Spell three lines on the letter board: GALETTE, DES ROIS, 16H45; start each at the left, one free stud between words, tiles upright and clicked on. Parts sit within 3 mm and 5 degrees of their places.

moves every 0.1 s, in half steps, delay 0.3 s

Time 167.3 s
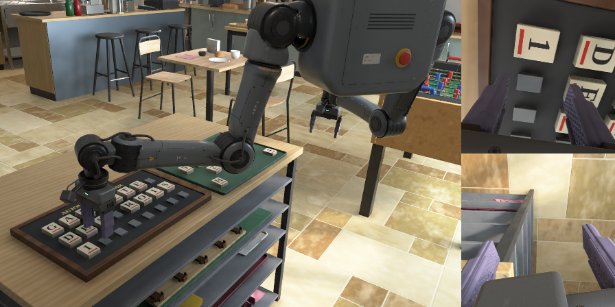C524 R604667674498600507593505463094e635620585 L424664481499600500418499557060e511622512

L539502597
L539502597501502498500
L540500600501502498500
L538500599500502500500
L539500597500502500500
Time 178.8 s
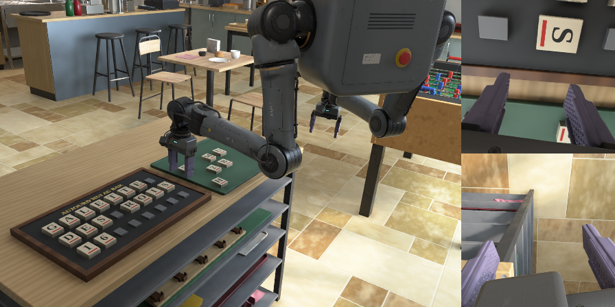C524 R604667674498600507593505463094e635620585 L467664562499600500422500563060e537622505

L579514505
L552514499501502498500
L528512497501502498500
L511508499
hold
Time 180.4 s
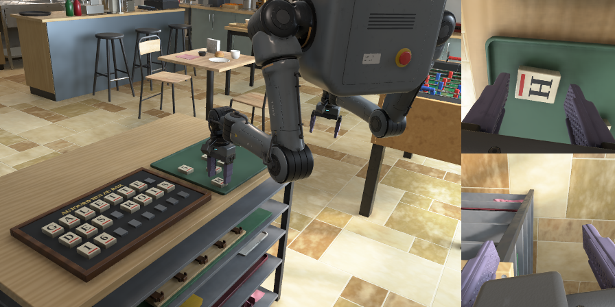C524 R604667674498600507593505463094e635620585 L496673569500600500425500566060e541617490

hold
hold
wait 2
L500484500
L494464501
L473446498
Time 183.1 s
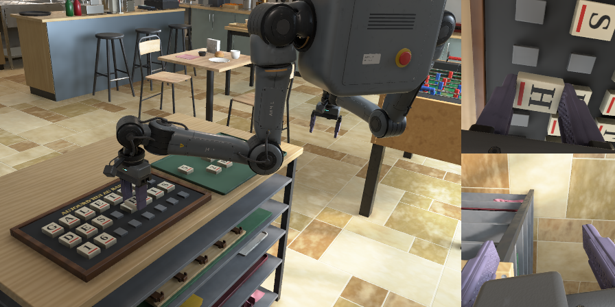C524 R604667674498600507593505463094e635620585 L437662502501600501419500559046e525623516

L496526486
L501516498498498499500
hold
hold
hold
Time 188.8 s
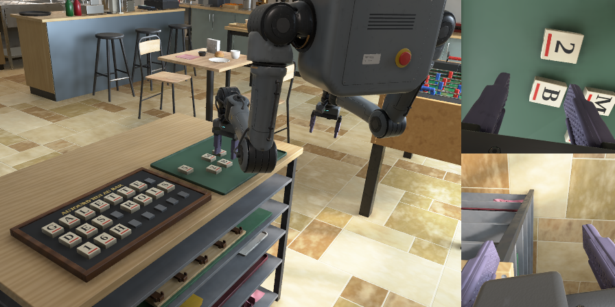C524 R604667674498600507593505463094e635620585 L503664602499600500416500554060e522623515

L582500573
L582502573
L581504569
L576506562
L565510553
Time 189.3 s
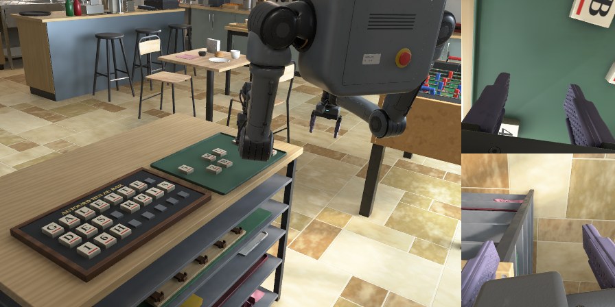C524 R604667674498600507593505463094e635620585 L525664623500600500416500554060e522622533

L542516534500498500500
L522516518
L508510506
hold
hold
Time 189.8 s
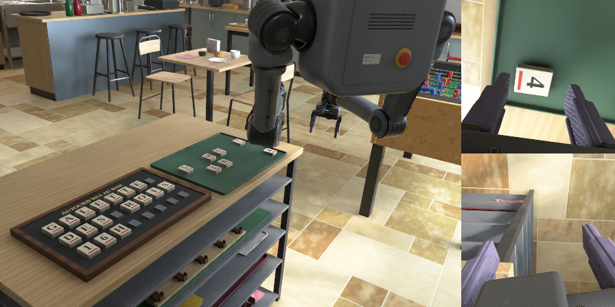C524 R605667674498600507593505463094e635620585 L543666638499600500416500554060e529618549

hold
L501516498
L501532498
L501538498
L500536500501500498482
L500524500
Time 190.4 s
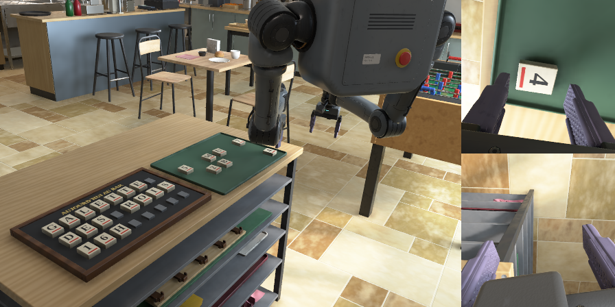C524 R604667674498600507593505463094e635620585 L544670639499600500415500553060e530618550

L500510500
hold
hold
hold
hold
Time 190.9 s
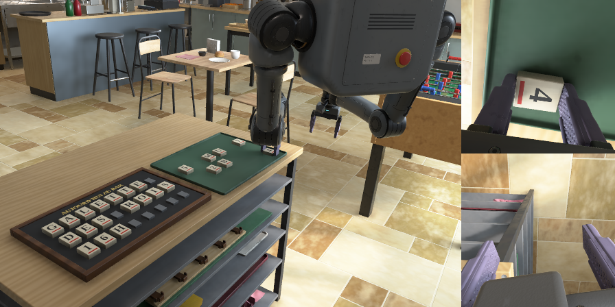C524 R604667674498600507593505463094e635620585 L545676639500600500415500553046e531618549

L500484500
L496466499
L479444488
L458432473
L435448457
L418474445497502500500e464514452
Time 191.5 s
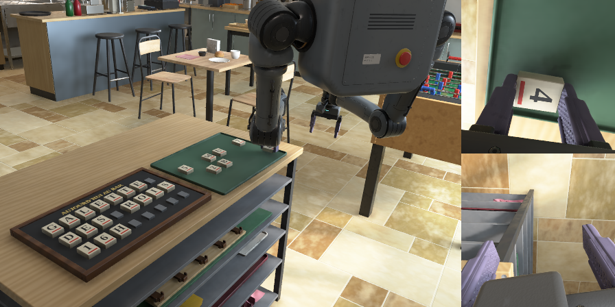C524 R605667674498600507593505463094e635620585 L544671638500600500415500553046e531618549

L411490438
L411498438
L413502436
L414502434
L415500433
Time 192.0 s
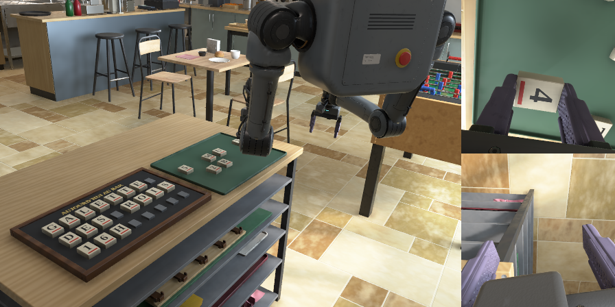C524 R604667674498600507593505463094e635620585 L523661625500600500416500554046e523621538

L417500431
L419500431
L422500428
L423502426500502500500
L424502425
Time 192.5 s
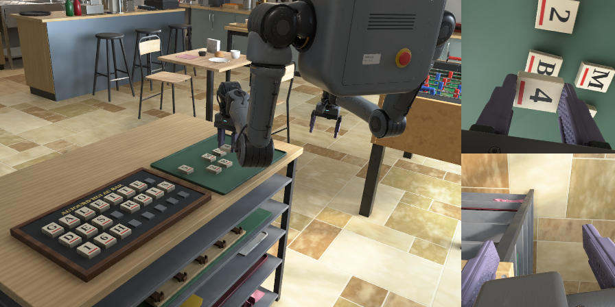C524 R604667674498600507593505463094e635620585 L498661604500600500416500554046e521623519

L427500422
L428500420
L430500419e515496476
L434500417
L436500414499502502500
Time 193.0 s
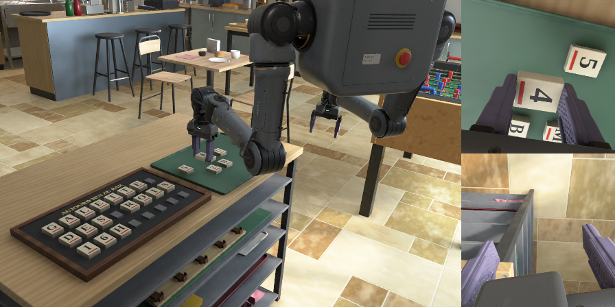C524 R604667674498600507593505463094e635620585 L479661585501600500416500555046e527623511

L440500412
L442500411
L446500409
L448500406
L452502404
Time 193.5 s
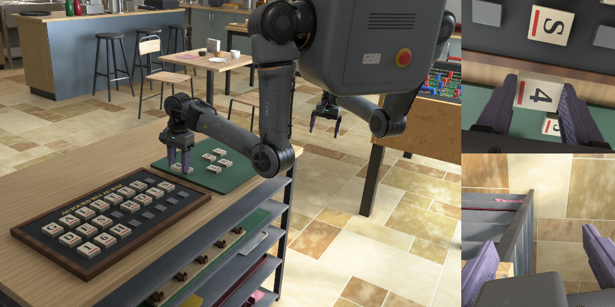C524 R604667674498600507593505463094e634620585 L461661561500600500417500556046e532622509

L456500402
L462500401
L466500400
L469502399
L473504397499502502500
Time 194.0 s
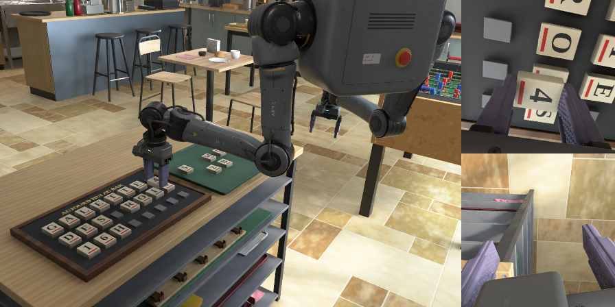C524 R604667674498600507593505463094e635620585 L447661534500600500417500556046e534623512

L477508398499502502490
L484516409
L488526426
L493528458
L499526486
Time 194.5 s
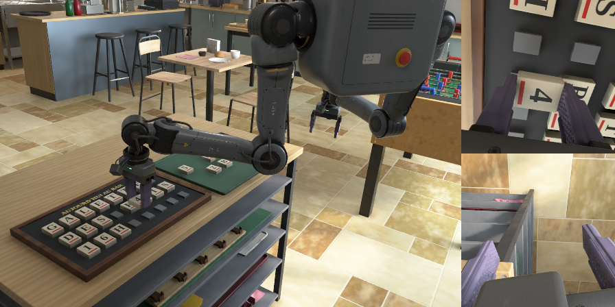C524 R604667674498600507593505463094e635620585 L440664504500600500417500556046e528623516

L500516500
hold
hold
hold
L500500500
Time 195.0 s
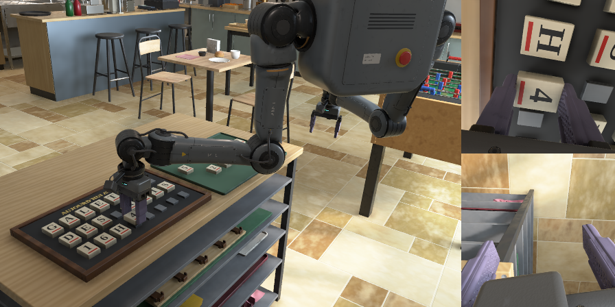C524 R605667674498600507593505463094e635620585 L439669498500600500417500556045e527623517

L500502500
L501508498
L501514498501498498500
L503518500
L502520501
L506522502
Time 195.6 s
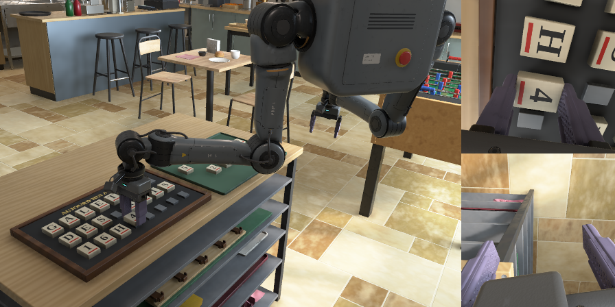C524 R604667674498600507593505463094e635620585 L439670498500600500417500556045e527623517

L509524502
L513532503
L516536503
hold
hold
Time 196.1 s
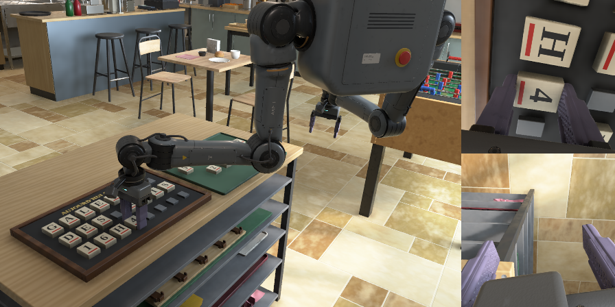C524 R604667674498600507593505463094e635620585 L439673498499600500417499556045e528623518

L509518502
L502502501500500497515
L500500500
hold
L500498500
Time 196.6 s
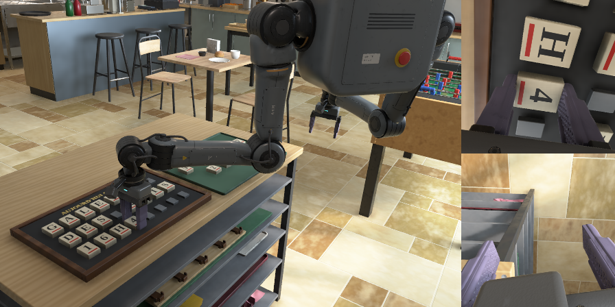C524 R604667674498600507593505463094e634620585 L439673498500600500417500556045e528623518

L500494500
L500482500
L501468508e503500490
L509460539e516500487
L520462573e529498490
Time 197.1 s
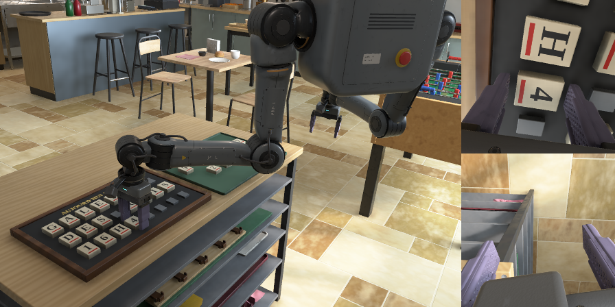C524 R604667674498600507593505463094e635620585 L440671498501600500417500556060e527623517

L528478598500502500500e533498491
L530494605e532498490
L529500607e523498488
L529500607e515498489
L528500608e505498488
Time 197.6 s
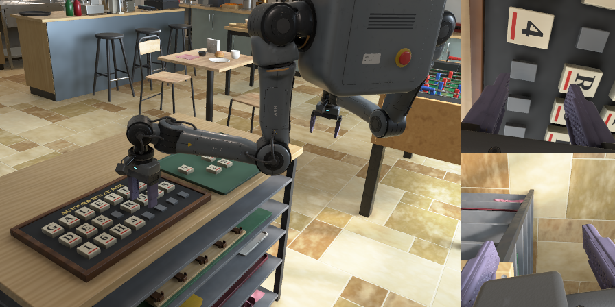C524 R604667674498600507593505463094e635620585 L445664518500600500417500556060e534623514

L528500608e495500491
L526500607e487500494
L526500607502502501500e477502499
L528500608e472504506
L529500607e466504516
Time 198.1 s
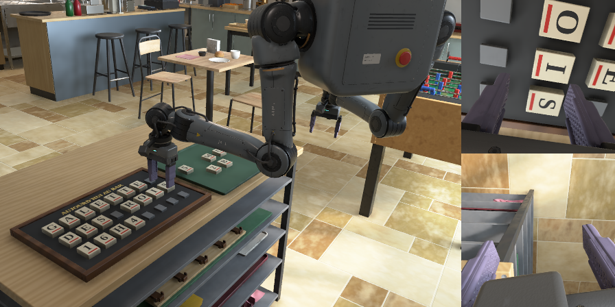C524 R604667674498600507593505463094e635620585 L452664545500600499417500556060e535622510

L528500608e463502524
L527504605e462502534
L524508597501502498500e468502539
L522512583
L515516557
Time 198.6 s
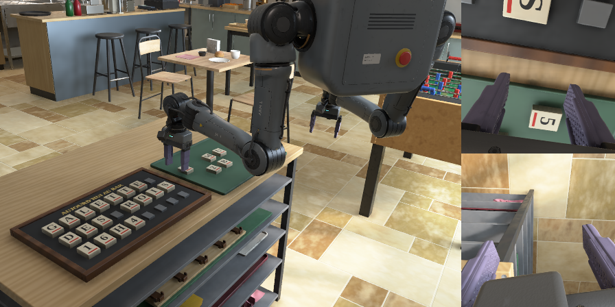C524 R604667674498600507593505463094e635620585 L460664575500600500418500557060e526623512

L509516530
L502510510
hold
hold
hold
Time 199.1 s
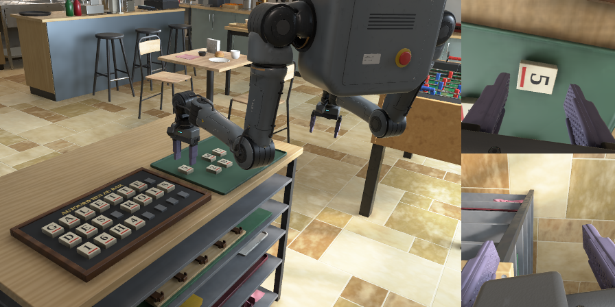C524 R604667674498600507593505463094e635620585 L465668591500600500418500558060e520623520

L501516498
L501532498
L503538500
L500536500500500500482
L500524500
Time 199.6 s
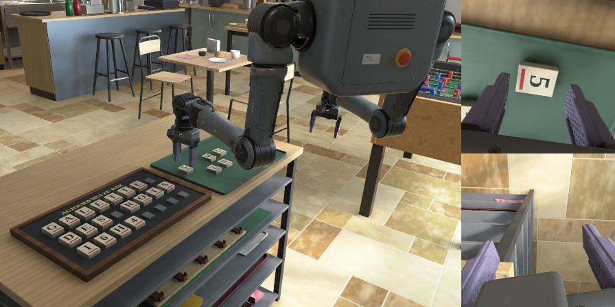C524 R604667674498600507593505463094e635620585 L465671591500600500418500558060e521623521

L500510500
hold
hold
hold
hold
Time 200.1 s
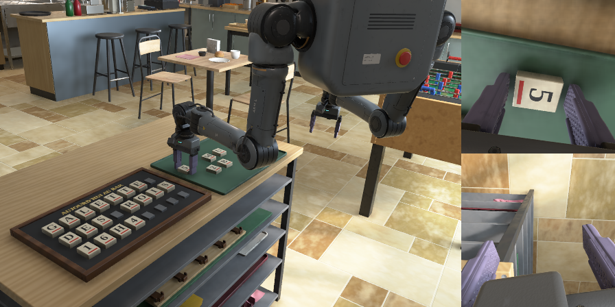C524 R604667674498600507593505463094e635620585 L465677591500600500418500558059e522623521

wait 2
L500484500
L498466496
L494444479
L490432456
L484448428
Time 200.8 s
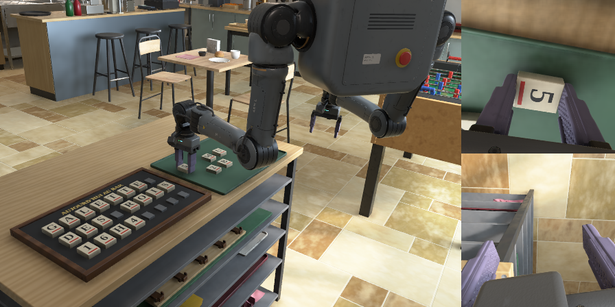C524 R605667674498600507593505463094e635620585 L465674591500600500418500558046e522623521

L480472408
L477490398
L477498396e534496465
L476500397
L476500397
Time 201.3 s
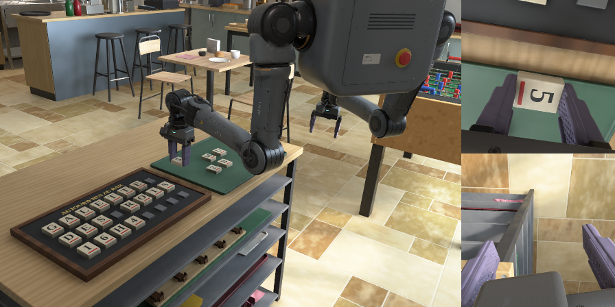C524 R604667674498600507593505463094e635620585 L461662573500600501418500558046e526623514

L477500398499498502500
L477502396
L476502397
L474500399
L476504397
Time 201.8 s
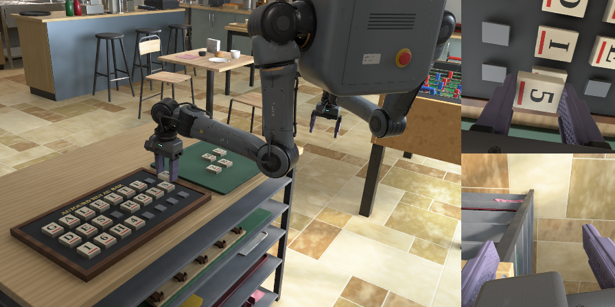C524 R604667674498600507593505463094e635620585 L454662541500600500418500557046e537622510

L478508401500500500490
L480518414
L482528431
L489530460497498500500
L497526487
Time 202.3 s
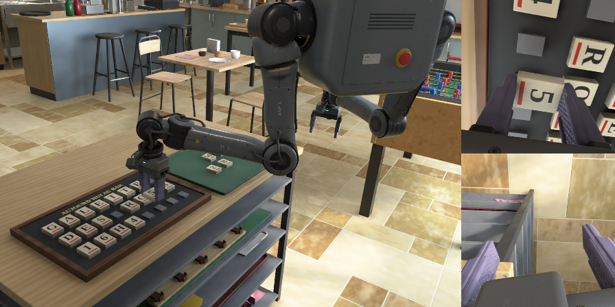C524 R604667674498600507593505463094e635620585 L448663516500600501418500557046e538622514

L500516500
hold
hold
hold
L500504500502498501500
